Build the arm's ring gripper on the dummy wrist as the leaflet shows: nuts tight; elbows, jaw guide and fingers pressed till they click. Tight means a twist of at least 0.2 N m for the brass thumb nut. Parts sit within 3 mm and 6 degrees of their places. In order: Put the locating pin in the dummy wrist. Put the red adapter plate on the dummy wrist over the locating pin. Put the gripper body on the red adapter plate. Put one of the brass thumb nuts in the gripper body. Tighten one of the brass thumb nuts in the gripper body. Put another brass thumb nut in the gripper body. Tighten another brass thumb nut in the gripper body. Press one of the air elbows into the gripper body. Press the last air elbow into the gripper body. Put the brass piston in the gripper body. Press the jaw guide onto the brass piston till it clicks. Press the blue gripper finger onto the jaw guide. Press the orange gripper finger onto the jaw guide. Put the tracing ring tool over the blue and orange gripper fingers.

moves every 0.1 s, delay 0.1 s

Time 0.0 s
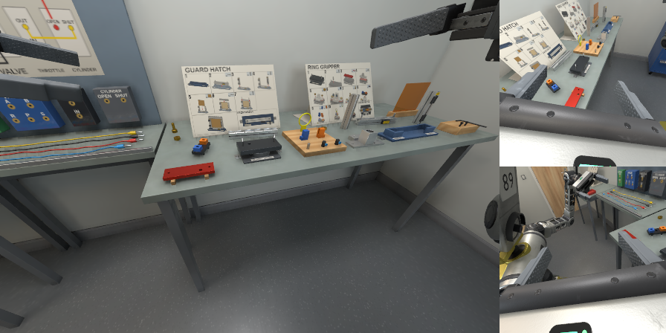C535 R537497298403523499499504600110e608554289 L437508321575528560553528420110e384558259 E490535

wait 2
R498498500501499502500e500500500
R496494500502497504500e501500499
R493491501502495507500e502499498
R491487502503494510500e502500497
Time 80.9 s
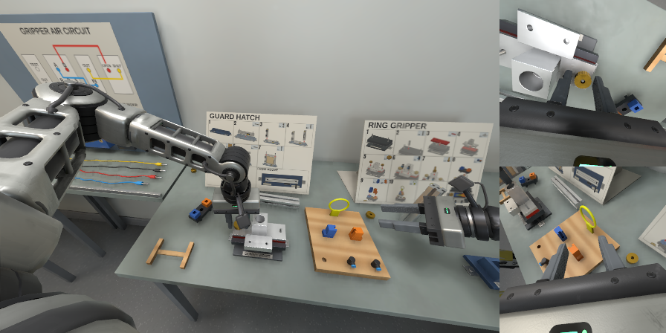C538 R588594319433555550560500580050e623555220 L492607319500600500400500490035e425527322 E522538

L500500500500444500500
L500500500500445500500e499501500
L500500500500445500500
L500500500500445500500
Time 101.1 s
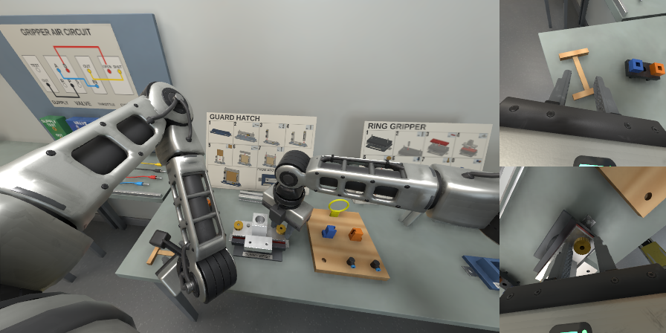C538 R522607315500600500584500446035e582538278 L451610302437564545558500581038e460528326 E522538

R500499500500445500500
R500500500500445500500
R500500500500445500500e500497500
R500500501500444500500
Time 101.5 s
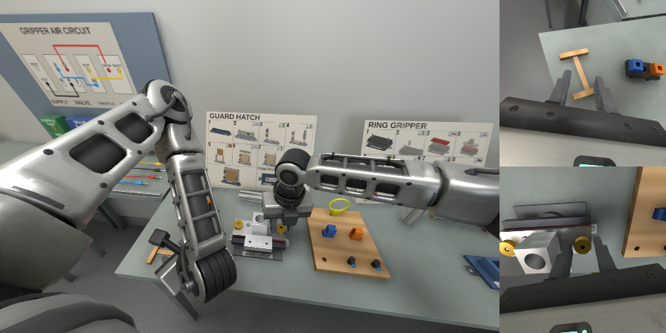C538 R522606315500600500597500526035e582537278 L451609302437564545558500581038e460527326 E522538

R500500501500448500500
R500500500500468500500
R500500500500489500500
hold
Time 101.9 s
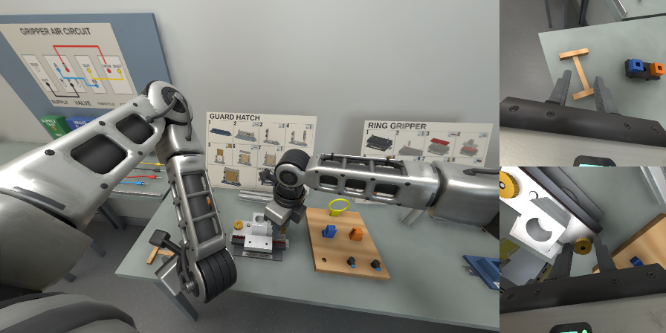C538 R522607315500600500565500576035e582538278 L451609302437564545558500581038e460528326 E522538

hold
R500500500500500500465
hold
hold
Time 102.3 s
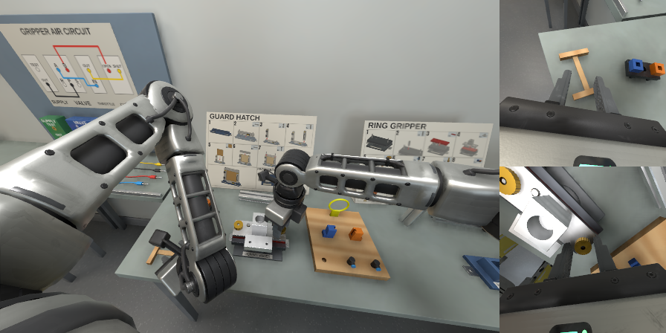C538 R522607315500600500564500577025e582538278 L451609302437564545558500581038e460528326 E522538

hold
R500500499500504500500
R500500499500524500500e500498500
R500500499500544500500
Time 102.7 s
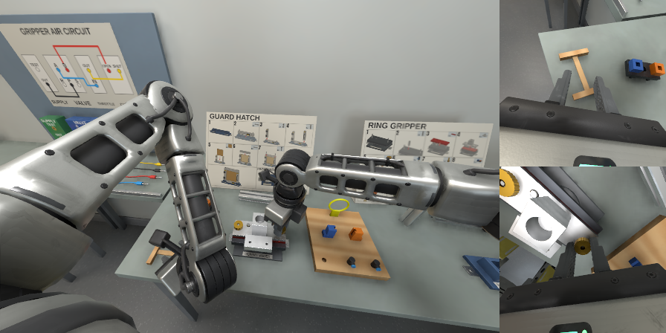C538 R522607315500600500570500572025e582538278 L451609302437564545558500581038e460528326 E522538

R500500499500554500500
R500500499500556500500e502500499
R500500499500556500500
R500500499500556500500
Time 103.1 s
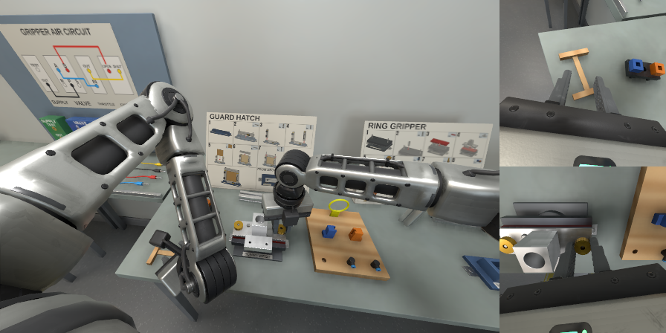C538 R522607315500600500600500490025e582538278 L451609302437564545558500581038e460528326 E522538

R500500499500556500500e500501500
R500500499500556500500
R500500499500556500500
R500500499500556500500e500501500
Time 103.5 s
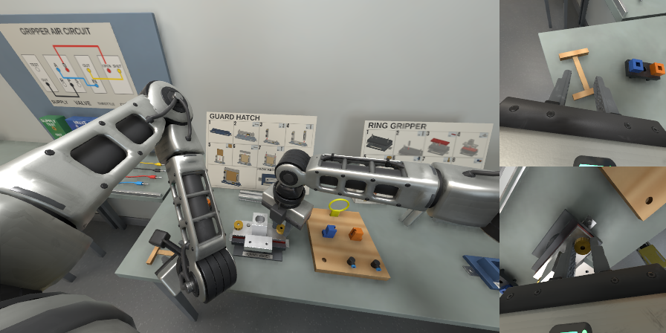C538 R522607315500600500567500426025e582539278 L451609302437564545558500581038e460528326 E522538

R500500499500556500500
R500500499500556500500e500500500
R500500499500556500500
R500500499500556500500
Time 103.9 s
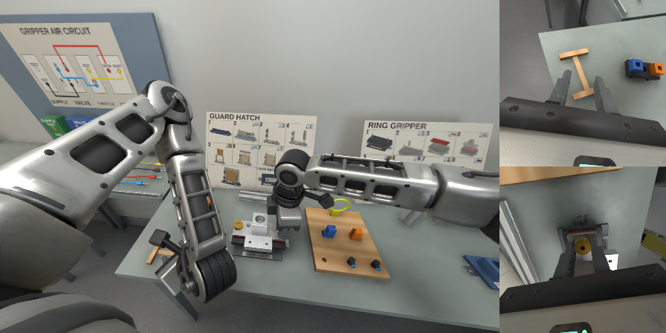C538 R522607315500600500490500401025e582539278 L451609302437564545558500581038e460528326 E522538

R500500499500556500500e500501500
R500500499500556500500
R500500499500555500500
R500500499500555500500e500501500
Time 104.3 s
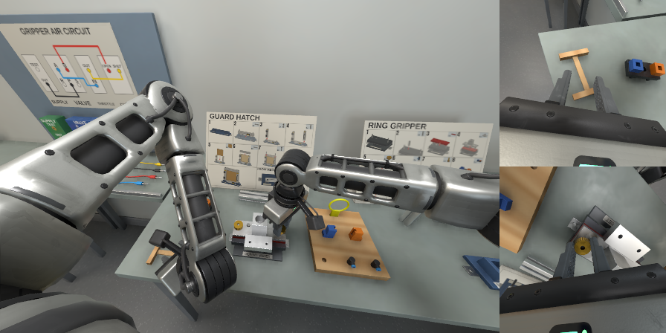C538 R522607315500600500419500441025e582540278 L451609302437564545558500581038e460528326 E522538

R500500499500556500500
R500500499500556500500
R500500499500556500500
R500500499500556500500e500501500
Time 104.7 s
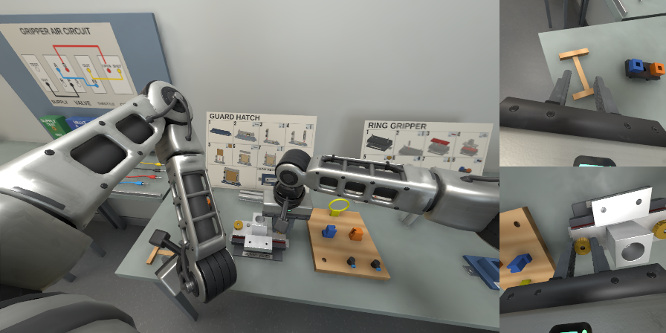C538 R522607315500600500402500521025e582541278 L451609302437564545558500581038e460528326 E522538

R500500499500555500500
R500500499500555500500
R500500499500556500500e500501500
R500500499500556500500
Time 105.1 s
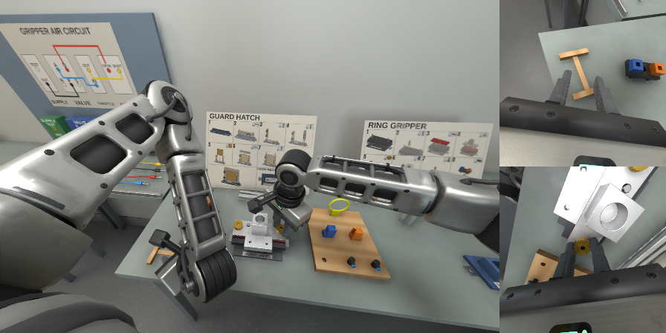C538 R522607315500600500450500587025e583542277 L451609302437564545558500581038e460527326 E522538

R500500499500555500500
R500500499500551500500
R500500499500532500500
R500500499500512500500
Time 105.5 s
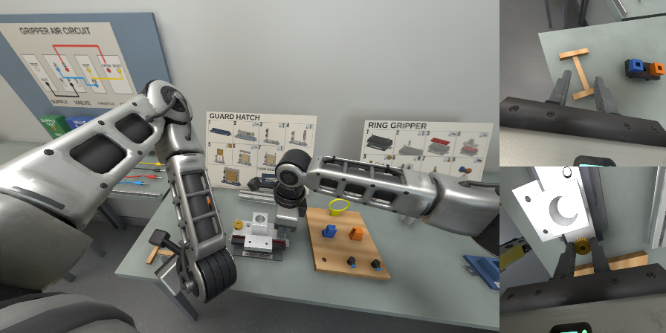C538 R522607315500600500524500597025e583544277 L451609302437564545558500581038e460527326 E522538

hold
hold
R500500499500500500510
hold
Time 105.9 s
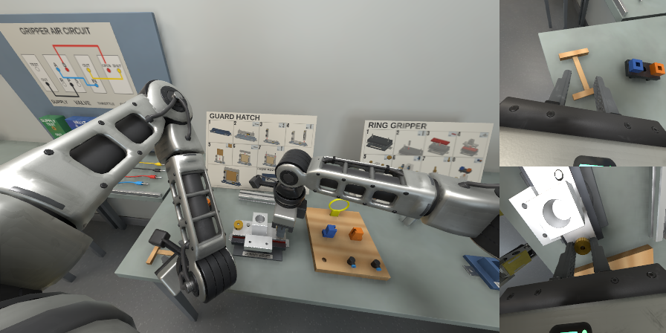C538 R522607315500600500529500596025e583544277 L451609302437564545558500581038e460527326 E522538

R500500499500499500500
hold
R500499501500496500500
R500499501500477500500
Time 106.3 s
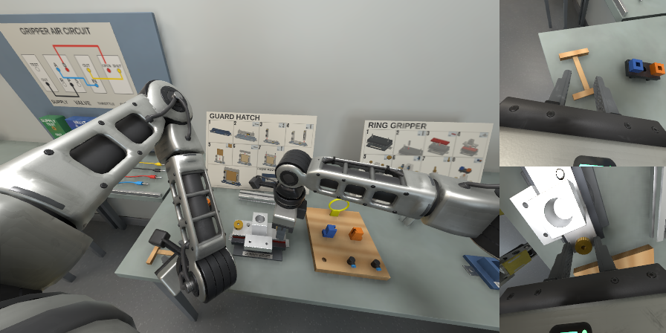C538 R522607315500600500527500596035e583544277 L451609302437564545558500581038e460527326 E522538

R500500500500456500500e498494502
R500500500500446500500
R500500500500444500500
R500500500500444500500
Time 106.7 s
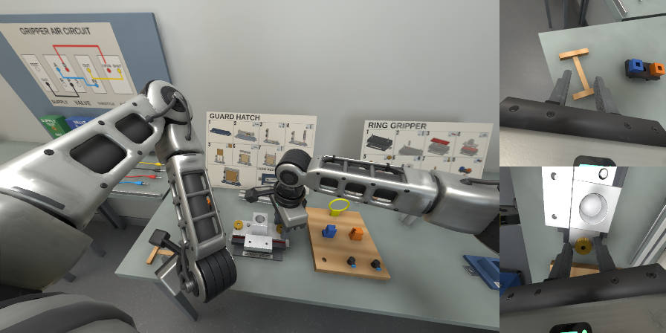C538 R522606315500600500464500593035e583542277 L451609302437564545558500581038e460527326 E522538

R500500500500445500500e499495501
R500500500500445500500
R500500500500444500500
R500501500500444500500
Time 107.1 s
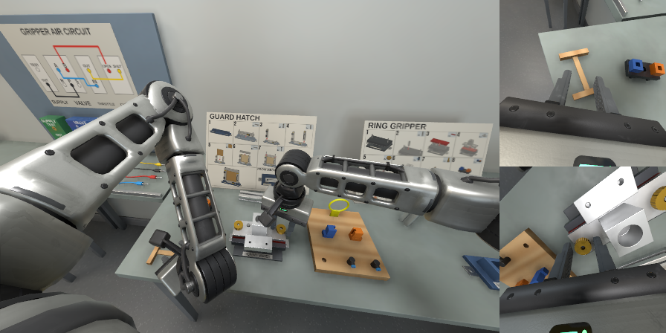C538 R522607315500600500403500526035e583541278 L451609302437564545558500581038e460528326 E522538

R500500500500445500500e499496501
R500500500500445500500
R500500500500444500500
R500500500500444500500e499495501
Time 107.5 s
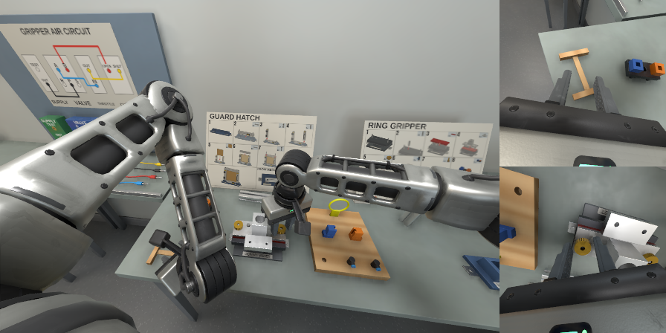C538 R522607315500600500416500445035e583540278 L451609302437564545558500581038e460528326 E522538

R500500500500445500500
R500499500500445499500
R500500500500445500500
R500500500500444500500
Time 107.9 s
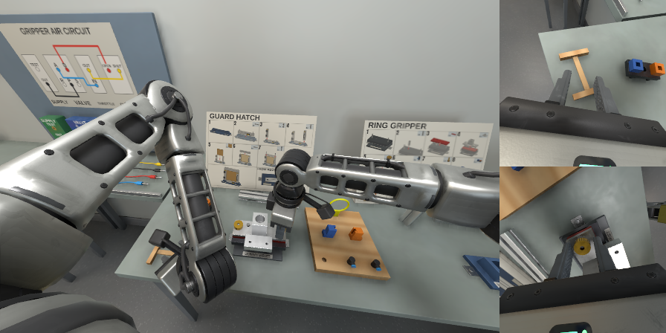C538 R522606315500600500474500403035e582539278 L451609302437564545558500581038e460527326 E522538

R500500500500444500500e500497500
R500500500500445500500
R500500500500445500500
R500501500500444500500e500498500
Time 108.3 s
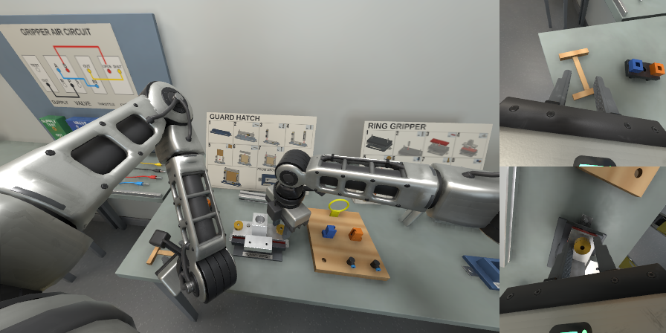C538 R522607315500600500563500423035e582539278 L451610302437564545558500581038e460528326 E522538

R500500500500444500500
R500500500500445500500
R500500500500445500500
R500500500500444500500e499496501
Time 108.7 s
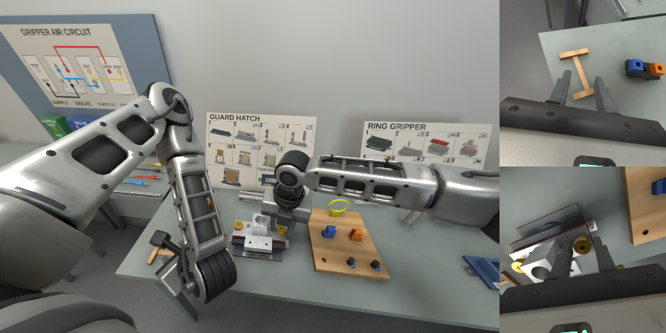C538 R522607315500600500599500485035e582539278 L451610302437564545558500581038e460528326 E522538

R500500500500444500500
R500499500500445500500
R500499500500449501500
R500500500500468501500
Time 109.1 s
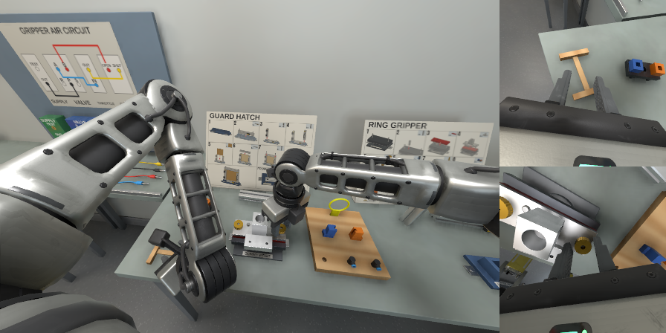C538 R522606315500600500578500563035e582537278 L451609302437564545558500581038e460527326 E522538

R500501500500488500500
R500500500
hold
R500500500500501500465
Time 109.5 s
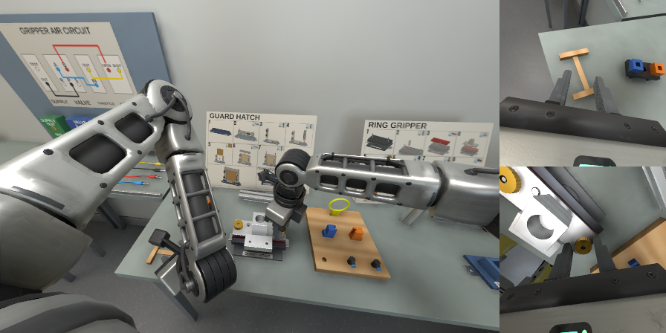C538 R522606315500600500564500577035e582538278 L451609302437564545558500581038e460527326 E522538

hold
R500500500
Re500497500
R500500500500504500500
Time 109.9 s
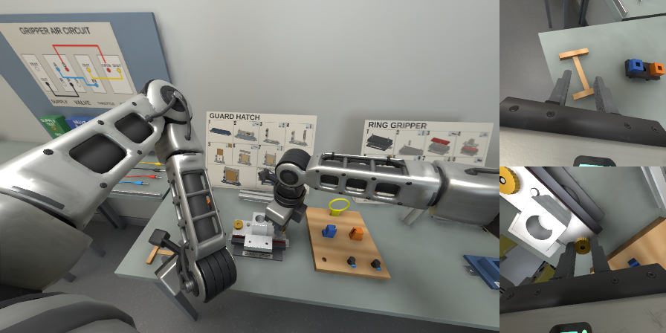C538 R522606315500600500564500577025e582537278 L451609302437564545558500581038e460527326 E522538

R499500500500523500500
R500500500500544500500
R500500500500554500500e500499500
R500500500500556500500
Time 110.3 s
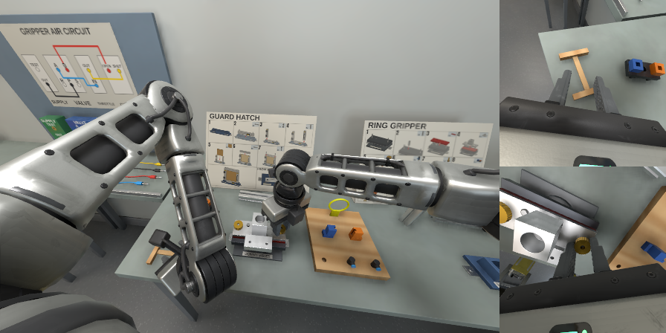C538 R522607315500600500591500541025e582538278 L451609302437564545558500581038e460528326 E522538

R500500500500555500500
R500500500500555500500
R500500500500556500500e500501500
R500500500500556500500
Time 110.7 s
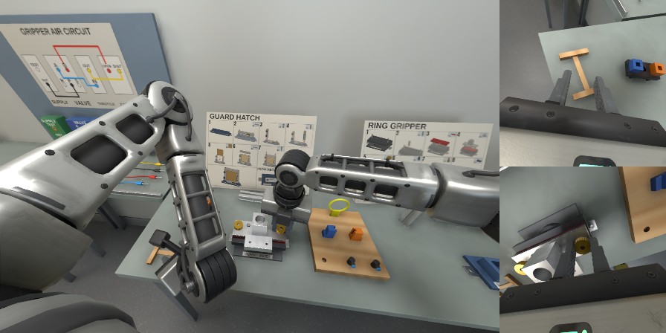C538 R522607315500600500592500460025e582539278 L451609302437564545558500581038e460528326 E522538

R500500500500556500500e500500500
R500500500500556500500
R501500500500555500500
R501500499500555500500e502500499
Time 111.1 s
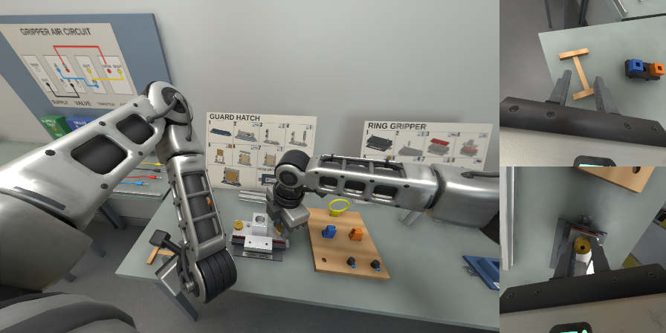C538 R522607315500600500531500405025e582539278 L451610302437564545558500581038e460528326 E522538

R501500499500556500500
R501500499500556500500
R501500499500556500500e500502500
R501500499500555499500
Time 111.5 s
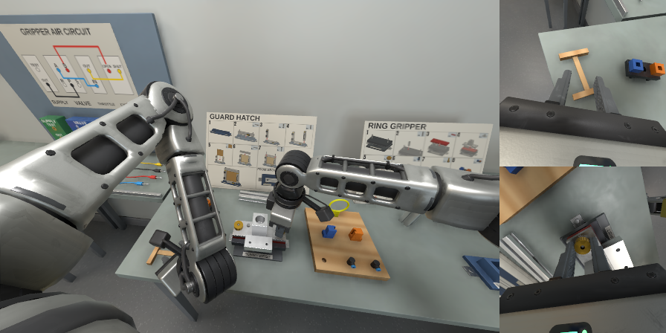C538 R522607315499600500441500419025e583540278 L451610302437564545558500581038e460528326 E522538

R501500499499555499500e500499500
R501500499499556500500
R500500498500556500500
R500500498500555500500
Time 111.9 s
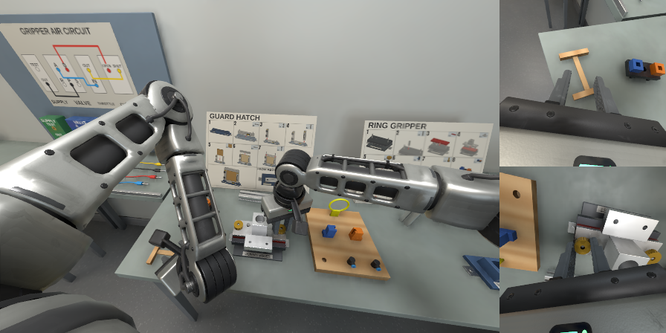C538 R522607316500600500402500480025e582540278 L451609302437564545558500581038e460528326 E522538

R500500498499555500500e500500500
R500500498499556500500
R500500498499556500500
R500500498500555501500
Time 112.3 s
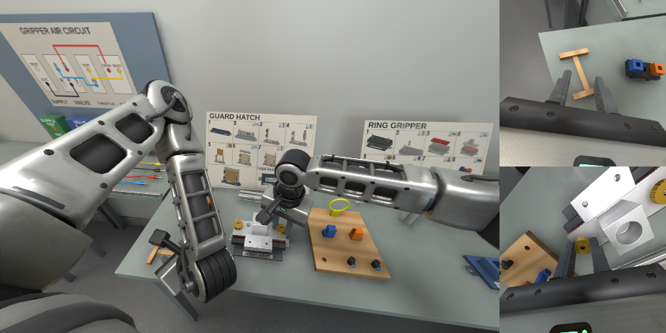C538 R522607315500600500426500568025e582541278 L451609302437564545558500581038e460527326 E522538

R500500499500555501500e501504499
R499500499500555500500
R499500499500556500500e501502499
R499500499500552501500
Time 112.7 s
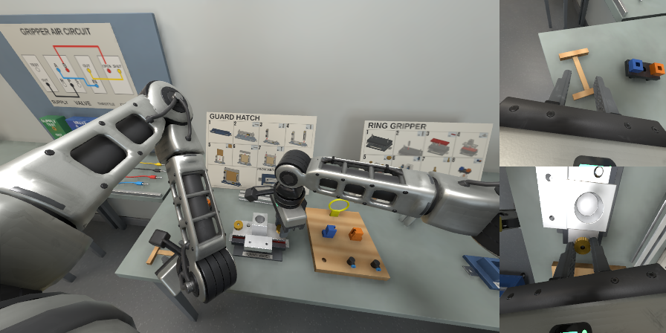C538 R522607315500600500501500600025e582543277 L451609302437564545558500581038e460528326 E522538

R499500499500532500500
R499500499500511500500
hold
hold
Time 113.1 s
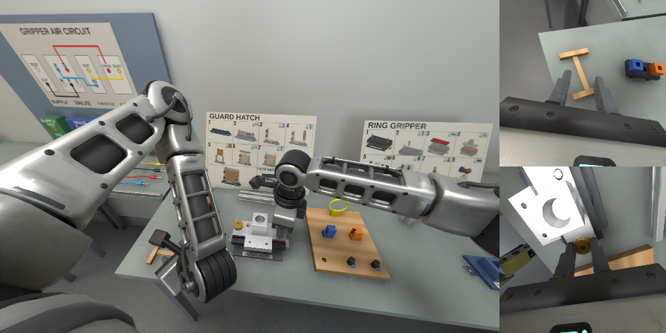C538 R522607315500600500529500596024e583544277 L451609302437564545558500581038e460528326 E522538

R499500499500500500510
hold
R500500500
hold
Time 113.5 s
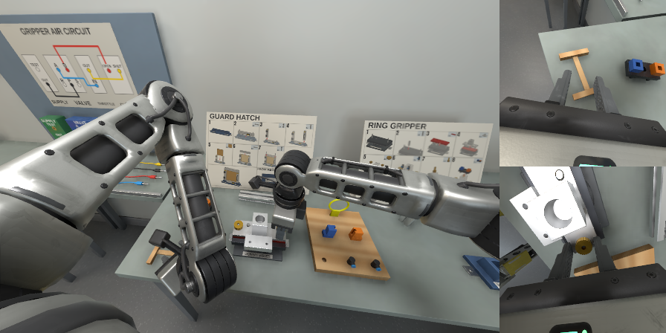C538 R522607315500600500530500595034e583544277 L451609302437564545558500581038e460528326 E522538

R500500501500487500500
R500500500500465500500
R500500500500450500500e500494501
R501500500500445500500
